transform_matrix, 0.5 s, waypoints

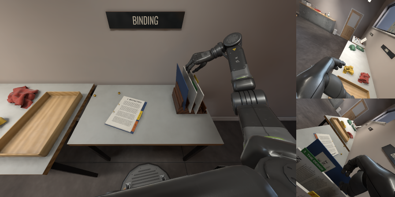R 564 -382 1114, 30 13 -95, 7 99 15, 20, tips 15 29 124, 24 64 125, 6 64 125, -10 40 66, -21 39 59. L 236 467 1393, 84 28 -47, 34 -94 6, 96, tips 15 12 123, 21 -106 124, 4 -106 125, -13 -107 122, -28 -104 102. Base. Head -10 48. Camera 68 -14 1465, 66 -12 -74, -17 -98 0
right matrix: -0.950 0.073 0.302 0.564 0.116 0.985 0.125 -0.382 -0.289 0.154 -0.945 1.114; gripper: 0.020; thumb: 0.015 0.029 0.124; index: 0.024 0.064 0.125; middle: 0.006 0.064 0.125; ring: -0.010 0.040 0.066; little: -0.021 0.039 0.059
left matrix: 0.430 0.341 0.836 0.236 0.209 -0.938 0.276 0.467 0.878 0.056 -0.475 1.393; gripper: 0.096; thumb: 0.015 0.012 0.123; index: 0.021 -0.106 0.124; middle: 0.004 -0.106 0.125; ring: -0.013 -0.107 0.122; little: -0.028 -0.104 0.102
base: 0.000 0.000 0.000
head: -0.175 0.837

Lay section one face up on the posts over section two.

right matrix: -0.951 0.064 0.302 0.563 0.107 0.986 0.128 -0.388 -0.290 0.154 -0.945 1.045; index: 0.024 0.065 0.125; ring: -0.010 0.040 0.065
left matrix: 0.430 0.341 0.836 0.236 0.211 -0.938 0.275 0.467 0.878 0.058 -0.475 1.393
